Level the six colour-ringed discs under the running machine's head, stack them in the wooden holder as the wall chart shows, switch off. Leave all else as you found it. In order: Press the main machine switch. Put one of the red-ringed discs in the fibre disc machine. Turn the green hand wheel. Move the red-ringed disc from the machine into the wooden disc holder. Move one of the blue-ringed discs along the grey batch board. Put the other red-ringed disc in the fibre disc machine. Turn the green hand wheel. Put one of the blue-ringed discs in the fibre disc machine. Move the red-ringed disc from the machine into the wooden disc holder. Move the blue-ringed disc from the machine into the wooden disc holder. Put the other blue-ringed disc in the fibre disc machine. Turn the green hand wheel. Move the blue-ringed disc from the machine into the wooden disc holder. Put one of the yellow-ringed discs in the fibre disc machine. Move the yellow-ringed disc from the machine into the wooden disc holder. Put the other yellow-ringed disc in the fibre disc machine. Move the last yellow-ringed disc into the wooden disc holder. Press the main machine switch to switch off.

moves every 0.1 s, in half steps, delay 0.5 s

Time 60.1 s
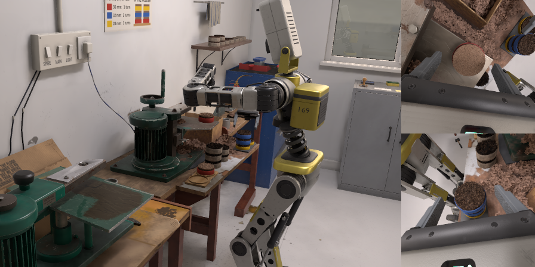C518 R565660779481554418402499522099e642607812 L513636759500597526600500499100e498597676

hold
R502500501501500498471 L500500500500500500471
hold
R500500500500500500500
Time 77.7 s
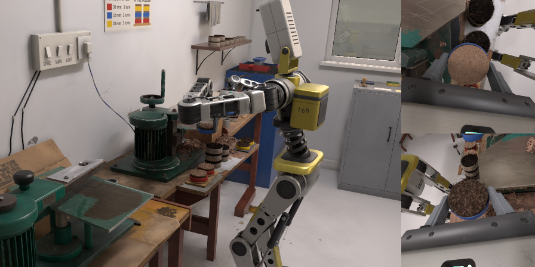C518 R534635765482554418402500522074e614621811 L515643702513597522586500448075e498600619

R482504495 L501518491
hold
hold
hold
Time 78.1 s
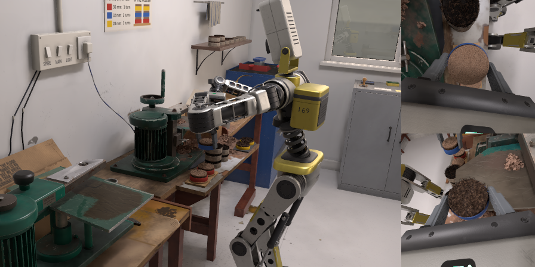C518 R514637759482555418402500521074e594624805 L515658686518597519575500433075e507602603

hold
hold
hold
hold
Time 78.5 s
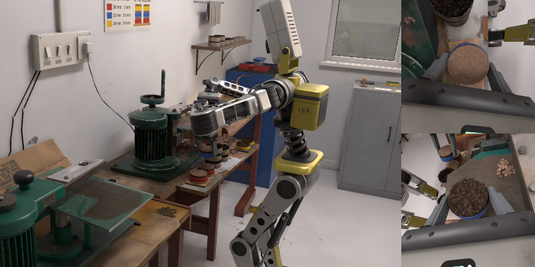C518 R511637758481555418402500522074e592624805 L515661685518597519574500432075e507603602

hold
hold
hold
hold
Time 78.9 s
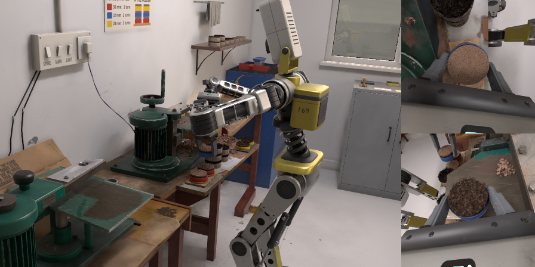C518 R511637758481555418402500522074e592624805 L515661685518597519574500432075e507603602

hold
hold
hold
hold
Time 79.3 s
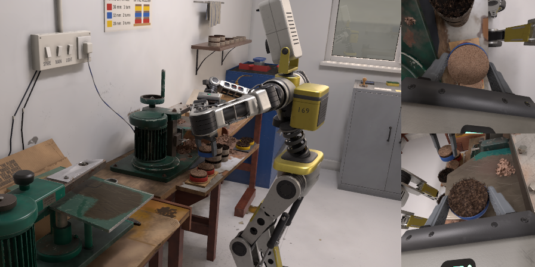C518 R511637758481555418402500522074e592624805 L515660685518597519574500432075e507603602

hold
hold
hold
hold
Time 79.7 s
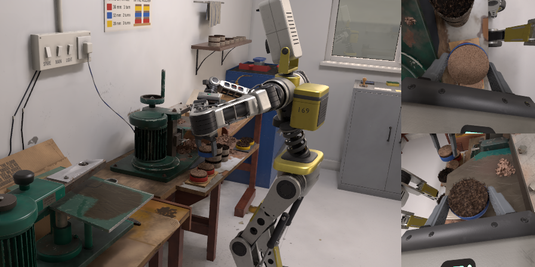C518 R511637758481555418402500522074e592624805 L515660685518597519574500432075e507603602

hold
hold
hold
R500508500 L500522500
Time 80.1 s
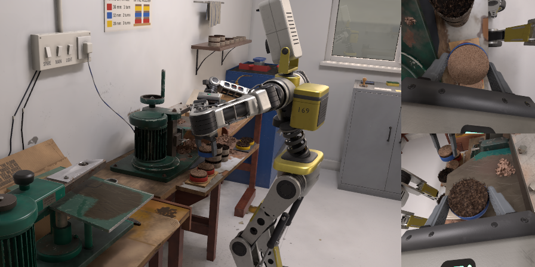C518 R511637758481555418402500522074e592624805 L515660685518597519574500432075e507603602

R500518500 L500544500
R500522500 L501554498
R500520500 L501550498e501512506
R500516500 L500532500e500506504
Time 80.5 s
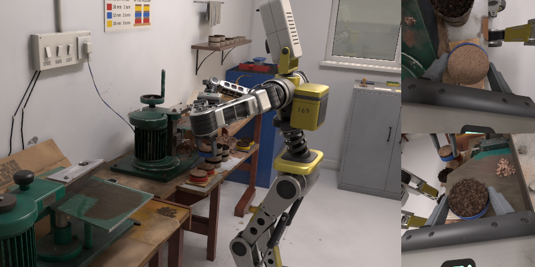C518 R511637758481555418402500522074e592624805 L515660685518597519574500432075e507603602

R500510500500500500510 L500516500500500500525e498500503
R500506500 Le499500502
hold
hold
